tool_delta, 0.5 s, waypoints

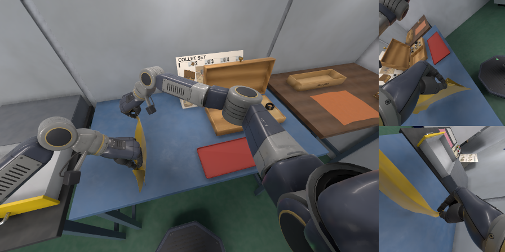R -244 473 456, -8 96 28, -96 0 -27, 0, tips 7 42 123, 17 49 125, 6 45 63, -10 43 56, -22 41 51. L -186 472 219, 0 100 0, -96 0 -27, 0, tips 15 -44 125, 17 -57 126, 6 -45 63, -10 -43 56, -22 -42 51. Base. Head -14 50. Camera 645, 0 77 64, 100 0 0

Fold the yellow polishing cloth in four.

R497504495500500500500t509512496i503486494m500500500r500500500l500500501 L499504496500500500500t504470486i505528485m500500500r500500500l500500500 B500500500 E501500
